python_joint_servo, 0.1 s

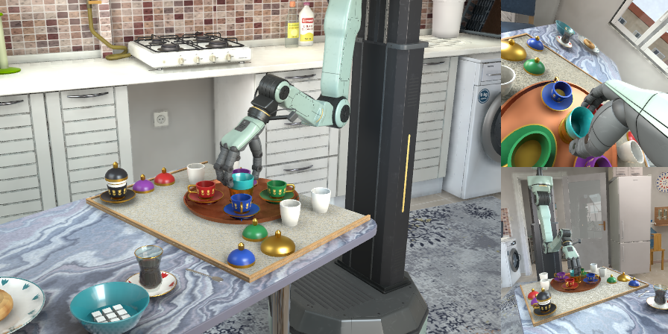R joints -20 1 118 -10 -82 14, 545 149 80, 1 0 -100, 100 7 1, 73, tips 19 10 149, 31 102 150, 8 103 150, -13 50 73. Torso joints 616. Base. Camera 1379 1518 671, -50 -80 -33, -85 53 0
arm.servo_j([-0.343, 0.015, 2.051, -0.169, -1.429, 0.240])
arm.gripper.move(0.073)
arm.move_thumb(0.019, 0.010, 0.149)
arm.move_index(0.031, 0.102, 0.150)
arm.move_middle(0.008, 0.103, 0.150)
arm.move_ring(-0.013, 0.050, 0.073)
torso.move(0.616)
base.move(0.000, 0.000, 0.000)

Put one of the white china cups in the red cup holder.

arm.servo_j([-0.345, 0.020, 2.056, -0.170, -1.438, 0.240])
arm.move_ring(-0.013, 0.049, 0.079)
